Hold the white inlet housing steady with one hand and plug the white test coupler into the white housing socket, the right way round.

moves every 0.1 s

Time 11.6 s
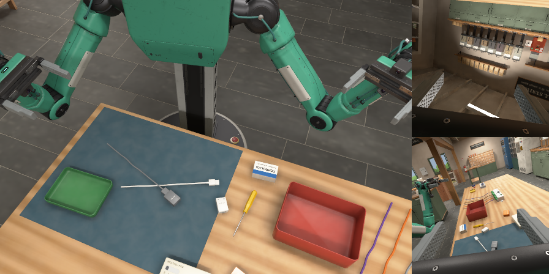C553 R415634381590508457456513411110e365710449 L587633372427507432568502427110e601713438

R499499501 L499499501
R499497501 L499497501
R499491501e500492500 L500491502e500492500
R500483502e501484500 L500482502e499483500
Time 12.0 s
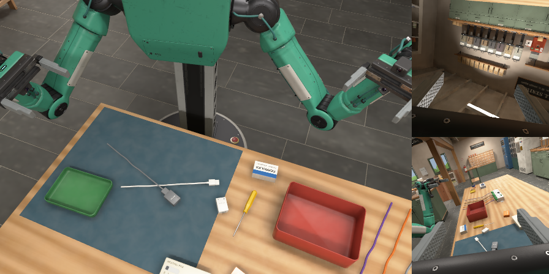C553 R415631381590508457456513411110e365708449 L587631372427507432568503427110e601712438

R500476502e500478499 L499476502e500477499
R499474502e499476497 L499473502e502476498
R499475501e499477498 L499474501e503476499
R499477501e500478499 L500476501e501478499
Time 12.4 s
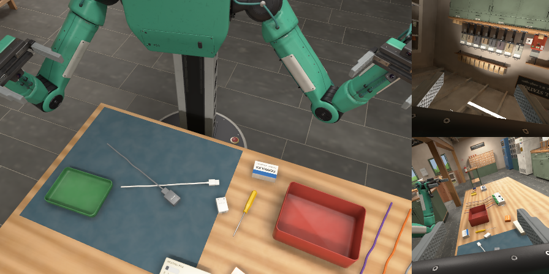C553 R415620381590508457456513411110e365698448 L587620372427507432568503427110e602701437

R499479501e501480500 L500479501e499480500
R499479502e501480500 L499479501e499480500
R500479502e501480500 L499479502e499480500
R500480501e501480501 L499480502e499480500
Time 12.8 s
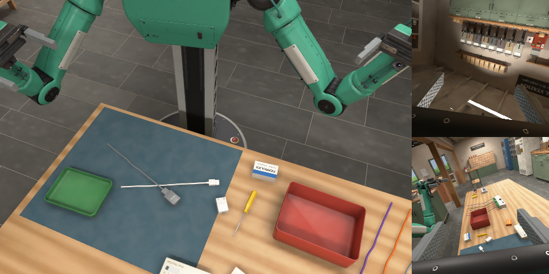C553 R415611381590508457456513411110e365689448 L587611372427507432568503427110e602693437

R500485501e502483504 L500484502e496483502
R499492501e502491503 L500491501e496491501
L499497501
R499499501
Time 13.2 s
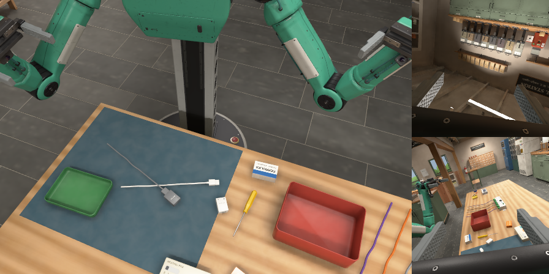C553 R415609381590508457456513411110e365685449 L587608372427507432568502427110e601688438

hold
hold
R510510501500498503493 L493504501498503496496
R521522499500496507485 L486512500496506491492
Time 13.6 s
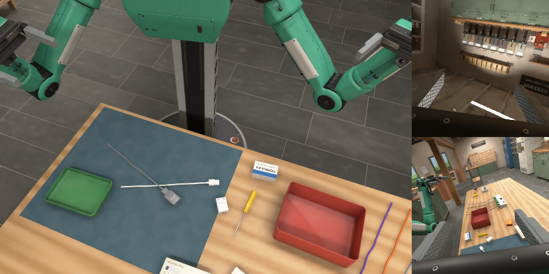C553 R418612381590511458457512410095e365685449 L585610372425509434566498425102e601688438

R530532497501495510500 L481518499496509488500
R535537496501494511493 L477521498495510486495
R537540496501494512500e511506497 L476522498494511485500e501502505
R537540497501494513493e512505495 L476522499494511485496e511498513
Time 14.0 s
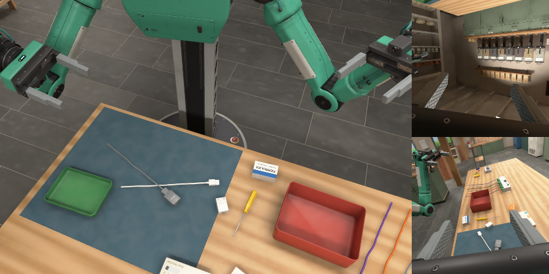C553 R433628378590527467464507407081e369688449 L576619370419520445551480417093e600690439

R537539497501494513500 L476522499495511485500e512496513
R536538497501493512492 L476523499495511485496
R535539496501493512500 L476523498494511485500
R535540496500494513493 L476522498494511485496
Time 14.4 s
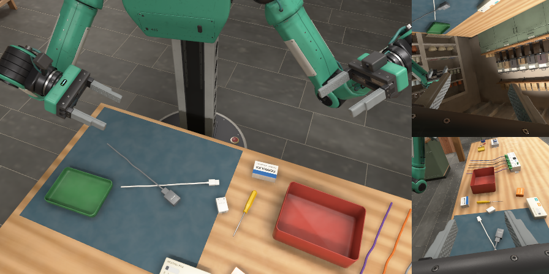C553 R447643376588541475472503404073e373689447 L567629369417533455534465413089e603689443

R536539496500494513500 L476521498494511485500e514491505
R535539497501494512493 L476521499494510485496e518487507
R536539498501494512500 L476523499495510485500
R535539497501494512493e520500487 L476523498495511485496
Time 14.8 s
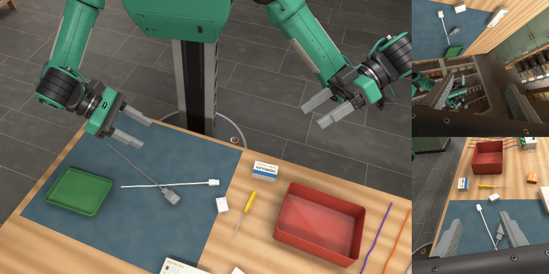C553 R465663374579559485482499402052e380689442 L555640368420550466507452413077e608685444

R534539496501494512500e522500487 L476522498494511485500
R532536497500494511500e521498487 L476522498494511485495
R519521499500497507500 L476522498494510485500
R505507501500499503500 L476522498494510485496
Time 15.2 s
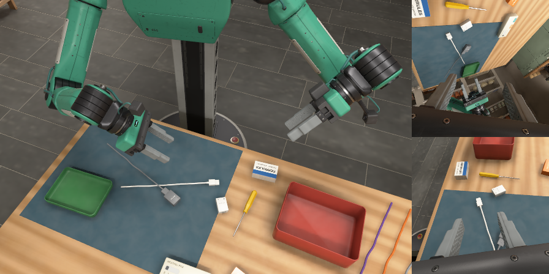C553 R476675372572569491489498401052e387689437 L546650366427563473484446417072e609682441

R498500502 L476522498494511485500
L477523498494511485496
L477523498494510485500
L477523497495510485496e492496482
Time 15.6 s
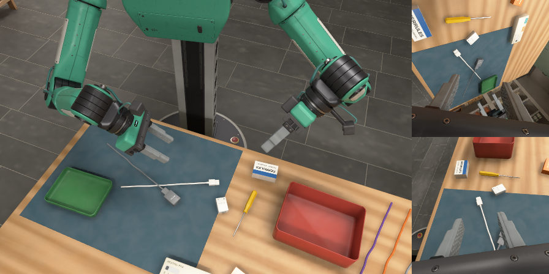C553 R476675373571569491489498401052e387688437 L535662365441577478456446428060e609679436

L478523497495511485500e490497481
L478524497494511485496e489498482
L477523497494510485500e492494482
L477523497494510485496e497487481
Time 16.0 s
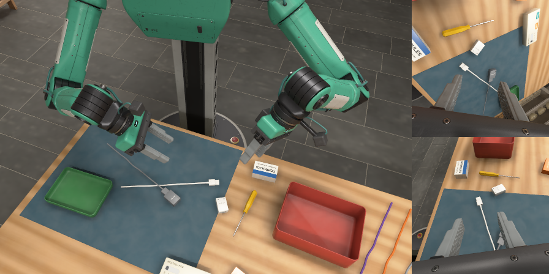C553 R476675373571569491489498401052e387689437 L526672363456588480434453441052e605677428

L479524497494511485500e494489481
L480525497494511485500e486498482
L480525496494511485500
L480526496494510485500
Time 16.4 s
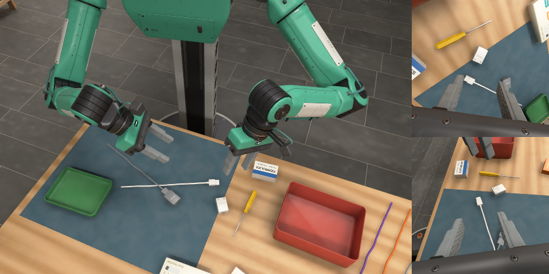C553 R476675373571569491489498401052e387689437 L517684361473594478416466458052e601675420

L482527495494510485500
L484527494495511485497
L488528494495511485500
L491528493494510486500e485504492
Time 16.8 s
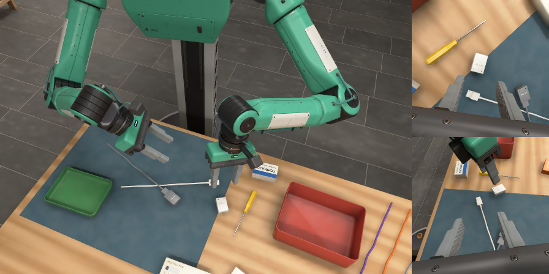C553 R476675373571569491489498401052e387689437 L511697358491596473405484474049e593675414

L496524493495508488500e489504495
L498517495497506491500e493502496
L500508498498504495500
L500502500
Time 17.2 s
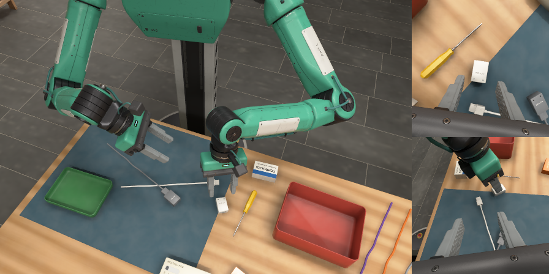C553 R476675373571569491489498401052e387688437 L511703356499595469402494483049e590676413

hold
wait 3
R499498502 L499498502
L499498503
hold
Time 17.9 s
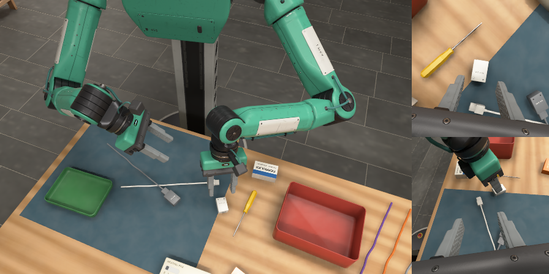C553 R476675373571569491489498401052e387688437 L510703357499595469402493483049e590676413

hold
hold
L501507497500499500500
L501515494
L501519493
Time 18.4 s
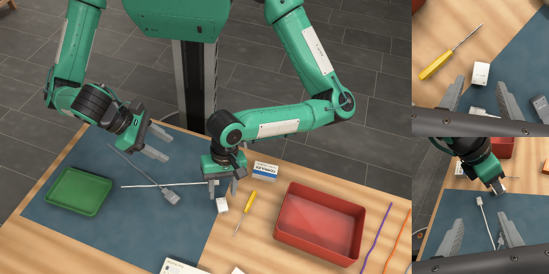C553 R476675373571569491489498401052e387688437 L511707355499595469402493482049e591677414

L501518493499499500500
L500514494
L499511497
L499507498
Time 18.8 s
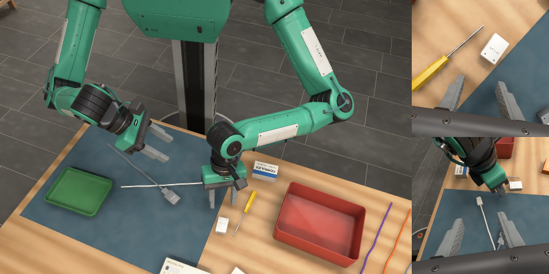C553 R476675373571569491489498401052e387688437 L511713352500595469402493481049e590678415

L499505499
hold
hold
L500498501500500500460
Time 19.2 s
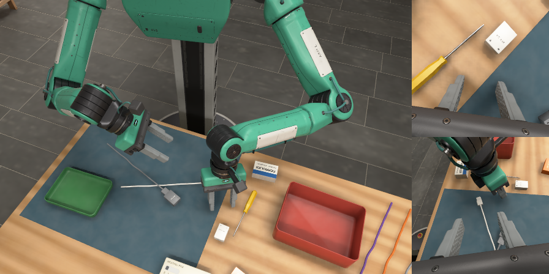C553 R476675373571569491489498401052e387688437 L511715352500595469402493481049e590679415

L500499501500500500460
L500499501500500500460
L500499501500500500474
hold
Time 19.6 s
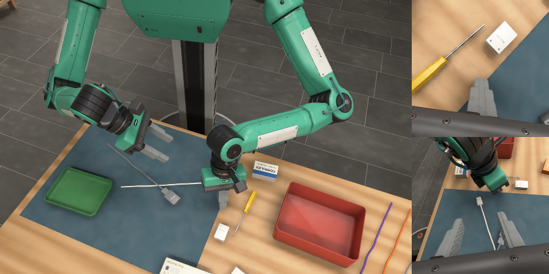C553 R476675373571569491489498401052e387688437 L511715352500595469402493481000e590679415

hold
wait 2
L499493500499502500510e497501499
L499488498499505499515
L500485495499509499500
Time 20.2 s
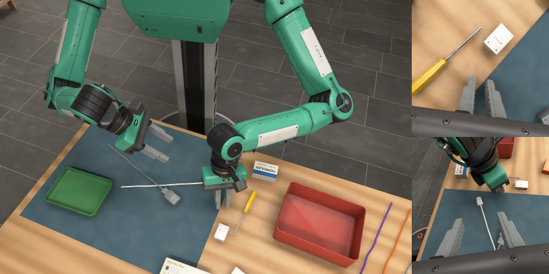C553 R476675373571569491489498401052e387688437 L511713351499595468401494484015e590678414

L500485492499514498507
L500487490499516498500
L500489488499516498508
L500490486499516499500
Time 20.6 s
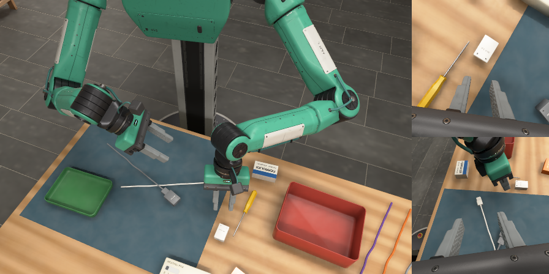C553 R476675373571569491489498401052e387688437 L511708347494594468400496506030e592673411

L500492486499517499506
L500493485498516498500
L500495485498516498500
L500495487499514499500
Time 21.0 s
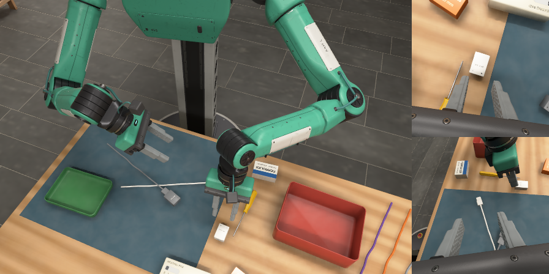C553 R476675373571569491489498401052e387688437 L511705340489594468405499531036e593669409

L500497490499511499500
L500497495499506499500
hold
hold
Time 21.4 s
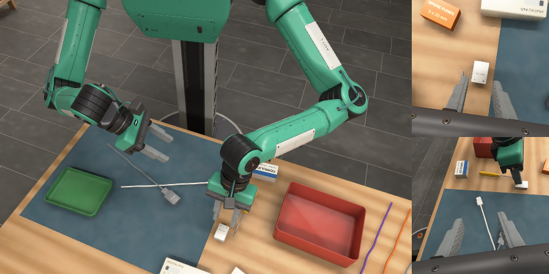C553 R476675373571569491489498401052e387688437 L512704337487594468408500540036e593667408

hold
L498507498e494506500
L497514495e492509500
L497517494
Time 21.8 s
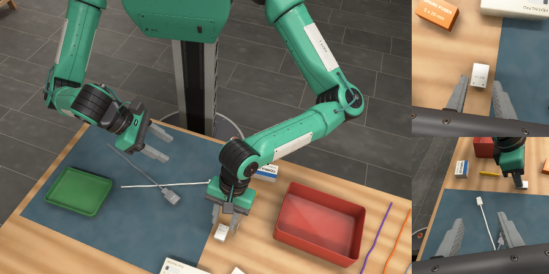C553 R476675373571569491489498401052e387689437 L511708336487594469408500540036e592669408

L498516494
L498513496
L498510497
L498507498
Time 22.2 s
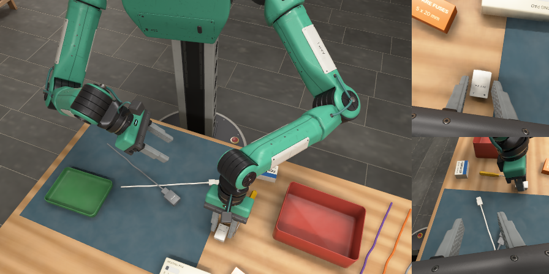C553 R476675373571569491489498401052e387689437 L510714333487594468408500540036e590671408

L499505499
hold
hold
L499498501500499500464
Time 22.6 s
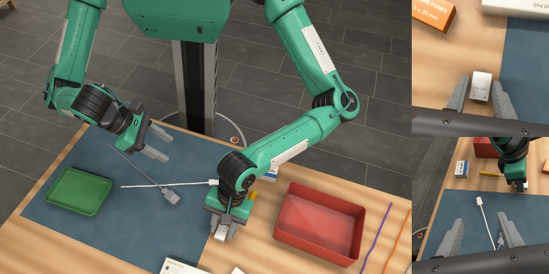C553 R476675373571569491489498401052e387689437 L510716332487594468408500540036e590671408

hold
L499499501500500500500
hold
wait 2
L500493502
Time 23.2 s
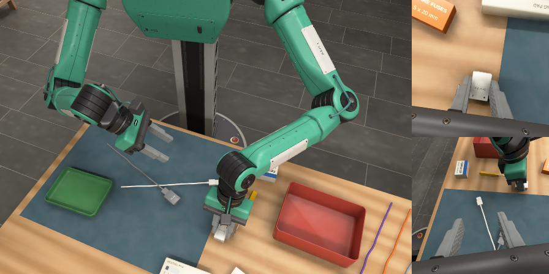C553 R476675373571569491489498401052e387689437 L510715333487594469408500540027e589671408

L500486504500501500500
L500479516500506500500
R502502501500500500496 L501478530500511500500
R514516500500498505500 L501484542500514500500e521496514
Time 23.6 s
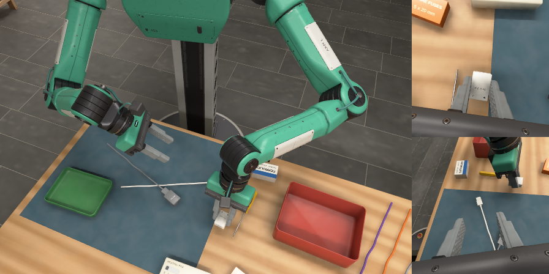C553 R476676373571570491489498401048e387689437 L510707341483594470413500549027e594668409

R528531499501495510495 L501493550500515500500e522499518
R534539497501494512500 L502499552500515500500e523498519
R533541497500494512497 L502500552501515500500e523497519
R529539499500494511500 L501500553501516500500
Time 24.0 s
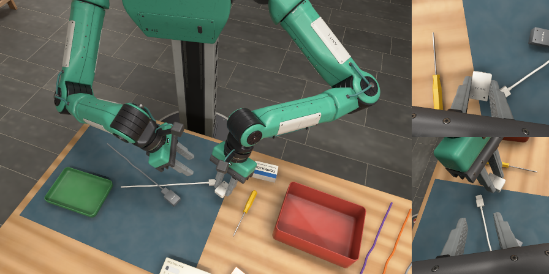C553 R491694371558581498499499400041e397687432 L511707363477594474426500567027e605667417

R524535500500495510500 L500500553500516500500
R516526501500496507500 L500502552500515500500
R510517502500498504500 L500503549501514500500
R503508501500499502500 L500505540501511500500
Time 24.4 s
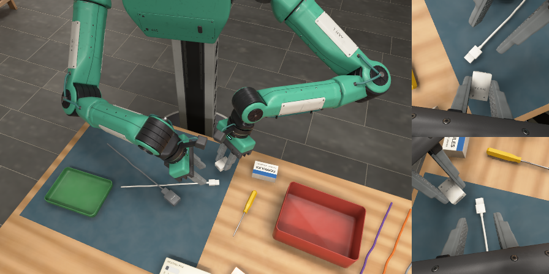C553 R498704371550586502504500400041e404686429 L512707384472594480442500582027e613664425

R500502501 L500506530500509500500
L499504520500506500500
L499502513500504500500
L499501507
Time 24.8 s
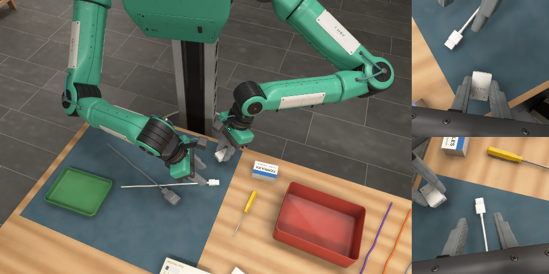C553 R498704371550586502504500400041e404686429 L512709391470594482449500586027e616663429

hold
hold
hold
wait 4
R503506501
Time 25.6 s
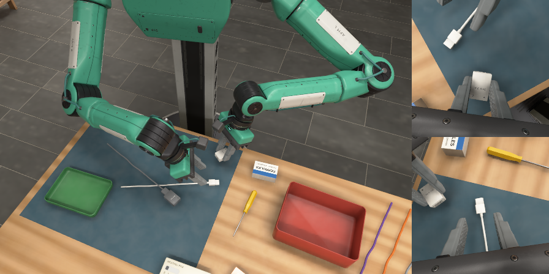C553 R498704371550586502504500400041e404686429 L512710391470594482449500586027e616663429

R507513502
R509516502e510506504
R508515501500500500500
R507513501
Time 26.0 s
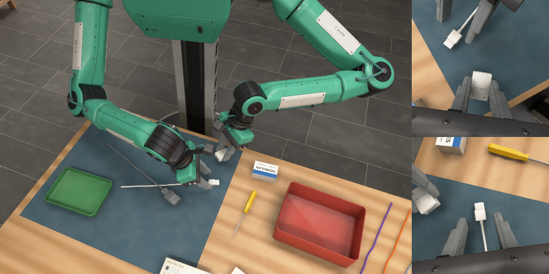C553 R502711371550587502505500400041e407688430 L512710391470594482449500586027e616663429

R505509501
R503506502
R502504502
L499499501
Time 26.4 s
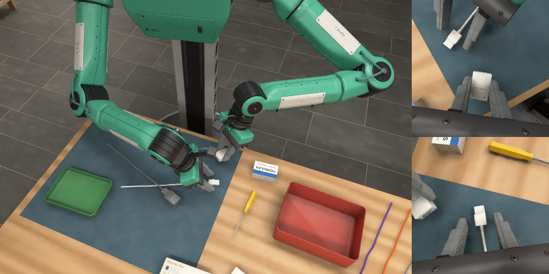C553 R503714371550587502505500400041e409689431 L512710391470594482449500586027e616663429

R500500501
R499499501500500500460
R499499501
hold
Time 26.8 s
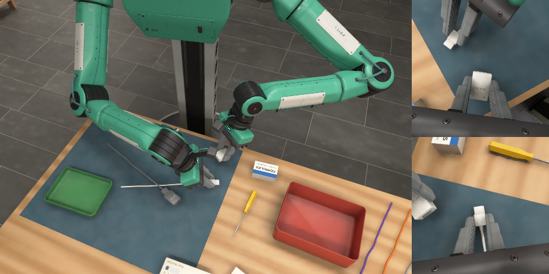C553 R503714371550587502505500400017e409689431 L512710391470594482449500586027e616663429

hold
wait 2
R499493501
R499487502500499500500
R497484504500493500500
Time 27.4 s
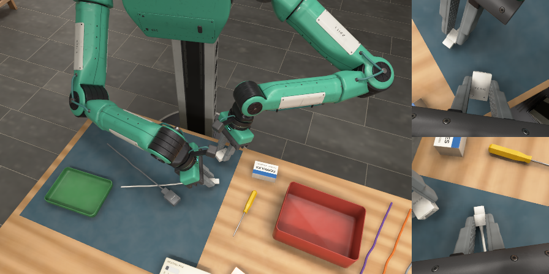C553 R503712372550587503505500400017e409688430 L512710391470594482449500586027e616663429

R494484508500486500500
R490487512500483500500
R488492515500483500500e495496497
R488496517500483500500
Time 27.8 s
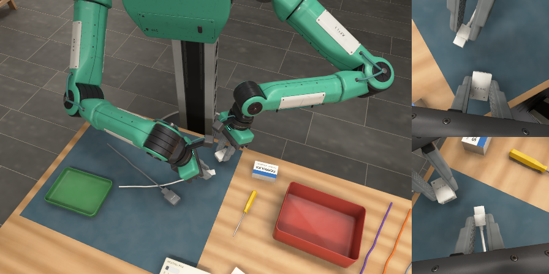C553 R500707375548587512524500403017e406685427 L512710391470594482449500586027e616663429

R489499518500483500500
R493501518500484500500
R497502518500486500500
R502502514500492500500
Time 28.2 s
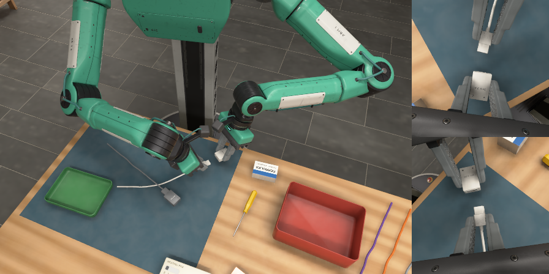C553 R497707383544587524549500413017e404685427 L512710391470594482449500586027e616663429

R505502509500497500500
R504501505
hold
hold
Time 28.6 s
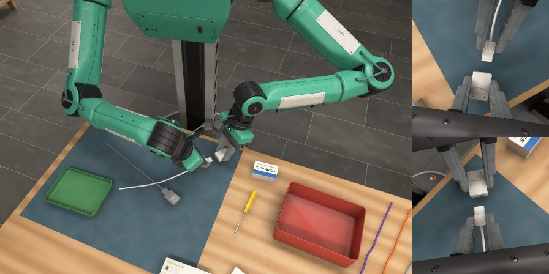C553 R499708385543587526551500414017e405685427 L512710391470594482449500586027e616663429

R503499502500501500500
R507499504500501501500
R508499504
R506499504
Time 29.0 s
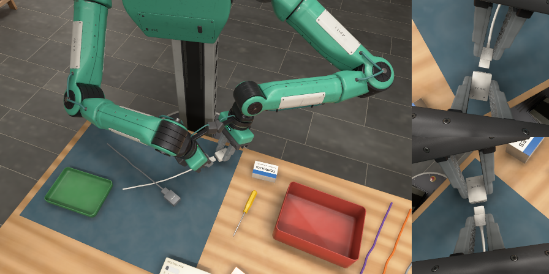C553 R501708386542587525551501414017e407685427 L512710391470594482449500586027e616663429

R503499503
R501499502
R500499502
hold
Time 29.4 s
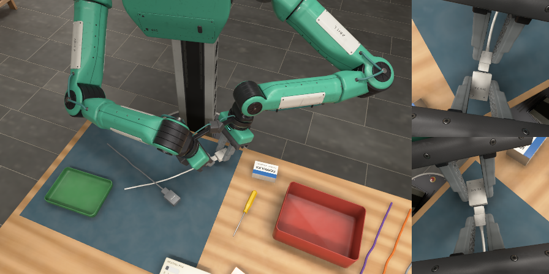C553 R502708387542587525551500414017e407685427 L512710391470594482449500586027e616663429

hold
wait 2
R500499501501500500500
R501499502
R501499502
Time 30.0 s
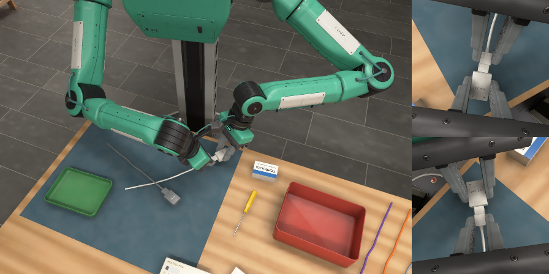C553 R503708387542587526551501414017e408685427 L512710391470594482449500586027e616663429

R501499503
R502499503
hold
hold
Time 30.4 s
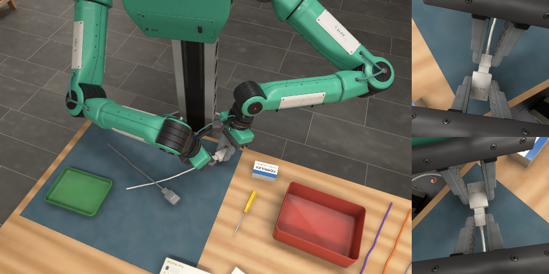C553 R503708387542587526551501414017e408685427 L512710391470594482449500586027e616663429

L498499501500500500500
hold
hold
R501499502500500499500 L498499500
R503498503 L497499500
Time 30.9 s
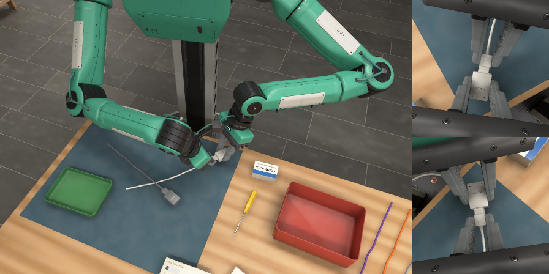C553 R503708387542587526551501414017e408685427 L512710391471594483449500586027e616663428

R505498504500500498500 L496499499499500501500
R507498506501500498500 L495498499
R508497506 L494498499499500502500
R509497507501500498500 L493498498
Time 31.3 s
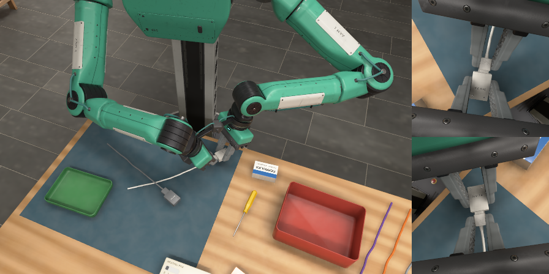C553 R504708388542587526550502414017e409685427 L512709391471594482449500586027e616664428

R509497507501500497500 L493498497
R508498507 L493499498498500502500
hold
L493499498
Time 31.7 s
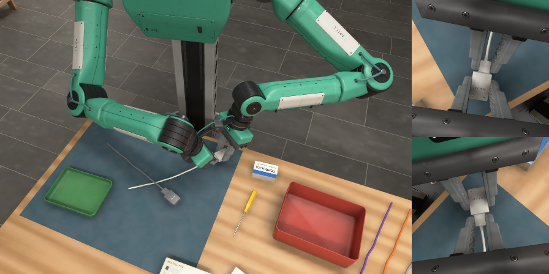C553 R505708388542587526550501413017e409685427 L511709391471594482449500586027e616664428

R506499505 L496499499499500502500
R503500504501499498500 L498500500500500501500
R501501502500500500500 L500501502500500500500
R499501501e503502502 L501501503500500499500
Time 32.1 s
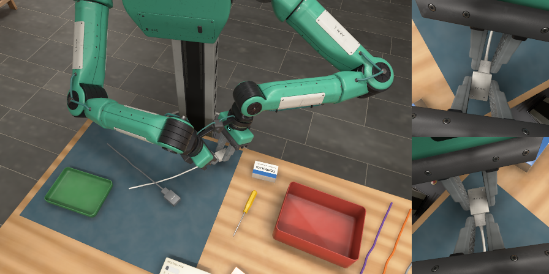C553 R505708388543587526550501414017e409685427 L512710391470594482449500586027e616663428

R498500501499500500500 L501500503
hold
hold
hold
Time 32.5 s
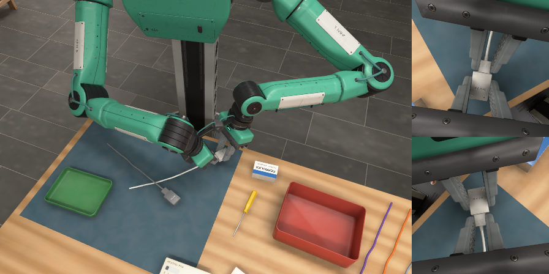C553 R505708389543587526550501414017e410686428 L512710392471594482449500586027e616663429

R498503500 L500504501
R499508500500500500500 L499508501500500500500
R499509501 L499509501
R499508501 L499508501
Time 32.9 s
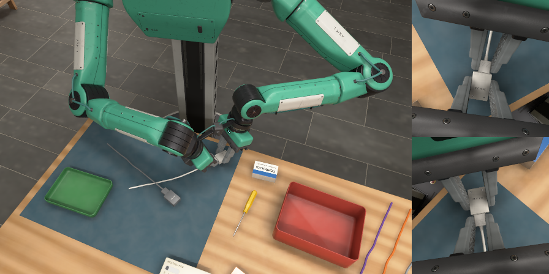C553 R505712388543587526550501414017e410687428 L512713391471594482449500586027e616664429

R499506501 L499506501
R500504501 L499504501
hold
hold
